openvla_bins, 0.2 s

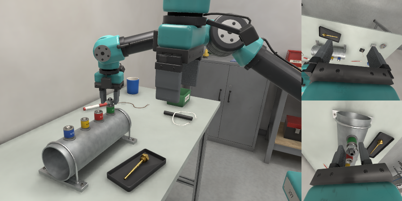R -152 -4 847, -4 93 36, 99 8 -10, 37. L 50 -27 406, -4 93 35, -44 30 -85, 94. Camera 1305, 4 -93 -35

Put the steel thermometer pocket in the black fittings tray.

128 128 128 125 204 157 101 128 128 128 128 128 128 255
